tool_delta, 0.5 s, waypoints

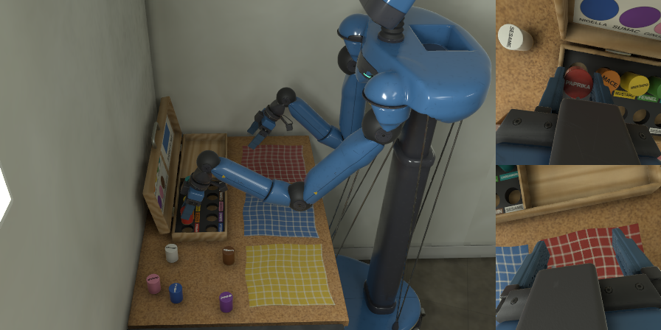R 23 1196 1765, -57 82 -2, -3 0 100, 94. L -204 1225 1363, -37 93 -1, -3 0 100, 39. Base. Camera 2154, 0 60 80, 100 -1 0

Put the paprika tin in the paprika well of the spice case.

R500500500 L488505533500500501495 B500500500
